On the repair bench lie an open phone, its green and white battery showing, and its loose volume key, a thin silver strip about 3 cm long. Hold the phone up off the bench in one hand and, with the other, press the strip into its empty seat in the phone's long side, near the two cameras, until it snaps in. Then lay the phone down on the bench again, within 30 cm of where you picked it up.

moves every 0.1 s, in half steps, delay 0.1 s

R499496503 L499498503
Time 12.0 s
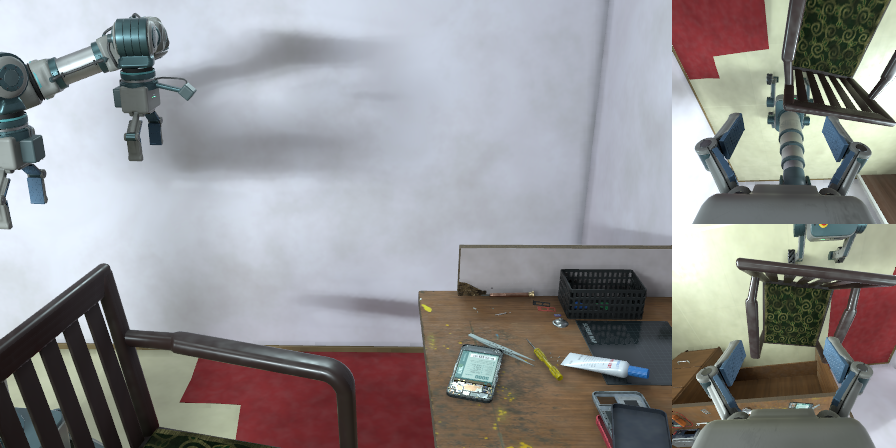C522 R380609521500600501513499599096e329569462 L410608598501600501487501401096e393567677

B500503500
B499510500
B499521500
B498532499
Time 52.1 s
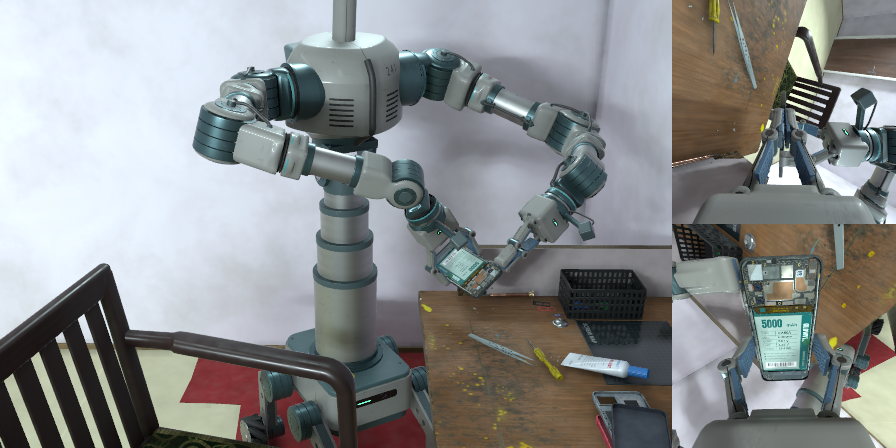C522 R559655570551582525427557462072e455588562 L576649558430559459447419474000e632619661

L499502503
L499502503
L499504503
hold
L499502503
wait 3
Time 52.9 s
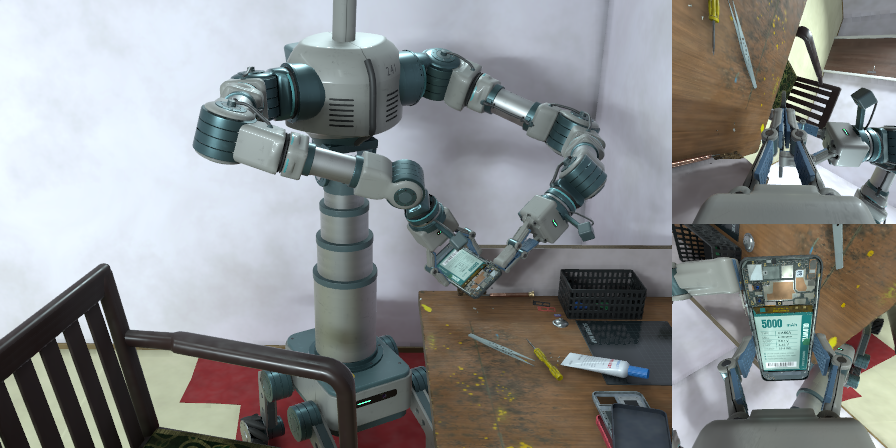C522 R559655570551582525427557463072e455588562 L575649558430559459447419474000e632619661

hold
L499504503
hold
hold
hold
hold
hold
L500504504
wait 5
L499504503
hold
hold
L502504504
hold
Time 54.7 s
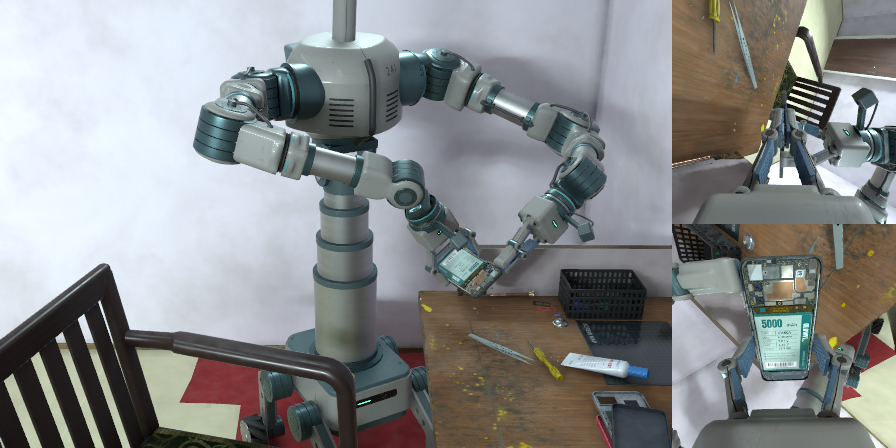C522 R559655570551582526427557462072e455588562 L576649558430558459447419474000e632620661

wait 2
L499502503500500500510
L499500503500500500503
L503498505
L506494508
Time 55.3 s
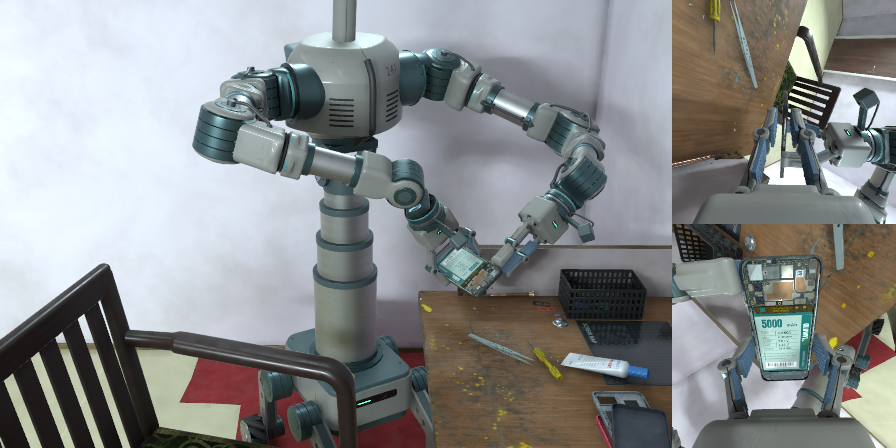C522 R559655570551582525427557462072e455587562 L575649558430558459447419474013e632620661

L504494514500502500500
L497496517500504500492
L493500519
L493500519
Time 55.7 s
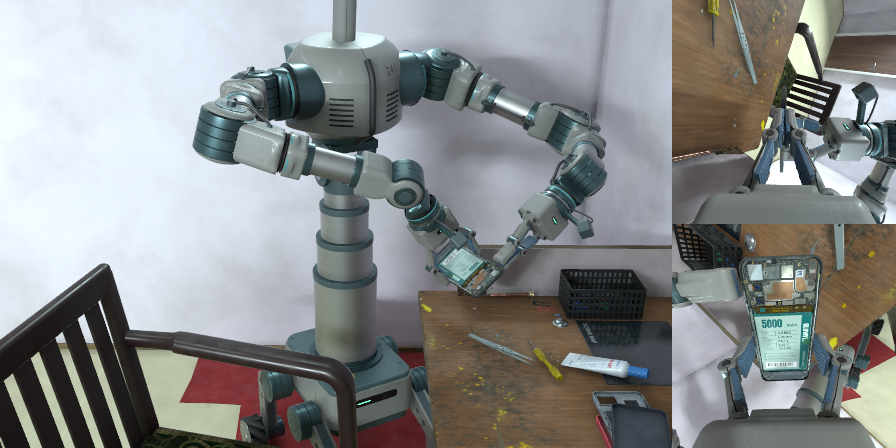C522 R559655570551582525427557462072e455588562 L575648561429559460447419475000e633619663

L495500513
hold
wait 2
L498502501
L496504500
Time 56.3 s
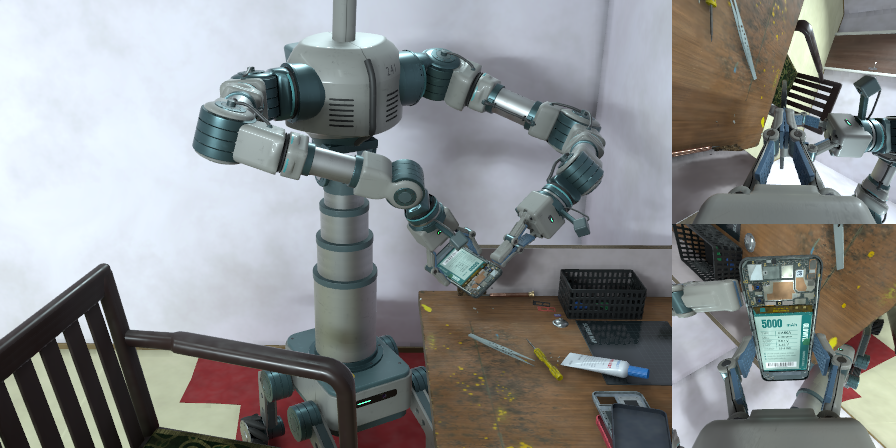C522 R559655570551582525427557462072e455588562 L575648562429559461447419475000e633619664

L496506500
L496504502
L496504502
L494504501e492496484
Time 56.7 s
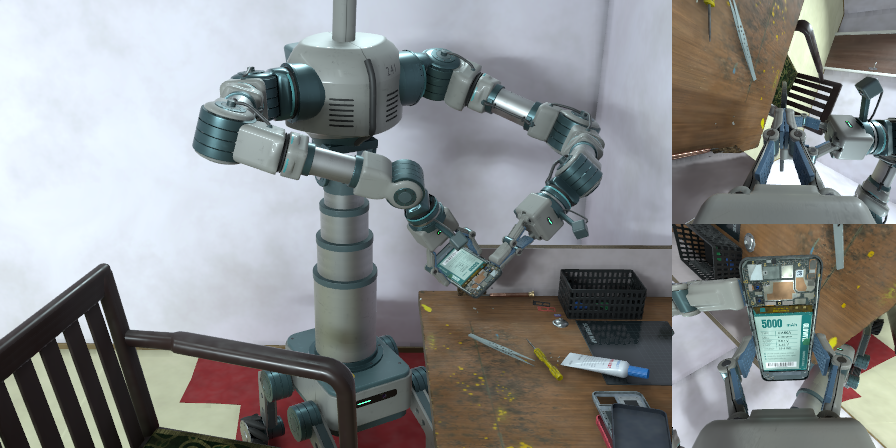C522 R559655570551582525427557462072e455588562 L574649562429559461447419475000e633620663

L493506499
L491506500
L489510501
L488510499
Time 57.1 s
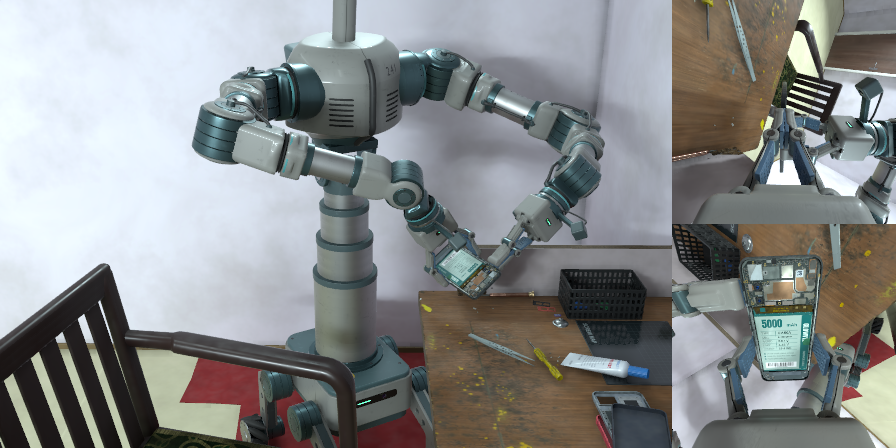C522 R558656570551582525426557463072e454587562 L573649561429559460447419475000e633619663

L488510497
L486510498
L487510500
hold
